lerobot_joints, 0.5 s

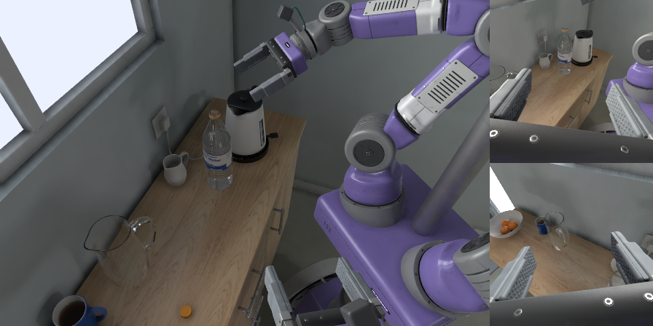R joints 52 -47 -5 140 57 43 86, 266 -361 496, 89 -10 -44, -8 -100 4, 94. L joints 9 14 3 99 48 90 57, 385 83 498, -18 -93 -31, -96 24 -13, 94. Torso joints 295. Camera 548 234 951, -28 -61 -74, -91 42 0
{"right_j1.pos": 52.3, "right_j2.pos": -47.3, "right_j3.pos": -4.5, "right_j4.pos": 140.3, "right_j5.pos": 57.0, "right_j6.pos": 43.4, "right_j7.pos": 85.9, "right_grip.pos": 100, "left_j1.pos": 8.5, "left_j2.pos": 13.6, "left_j3.pos": 2.6, "left_j4.pos": 99.1, "left_j5.pos": 47.5, "left_j6.pos": 90.2, "left_j7.pos": 57.4, "left_grip.pos": 100, "t1.pos": 295.0}

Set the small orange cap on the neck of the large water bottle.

{"right_j1.pos": 52.5, "right_j2.pos": -30.1, "right_j3.pos": 17.9, "right_j4.pos": 139.6, "right_j5.pos": 61.1, "right_j6.pos": 24.1, "right_j7.pos": 88.9, "right_grip.pos": 100, "left_j1.pos": 8.5, "left_j2.pos": 13.6, "left_j3.pos": 2.6, "left_j4.pos": 99.1, "left_j5.pos": 47.5, "left_j6.pos": 90.2, "left_j7.pos": 57.4, "left_grip.pos": 100, "t1.pos": 295.0}
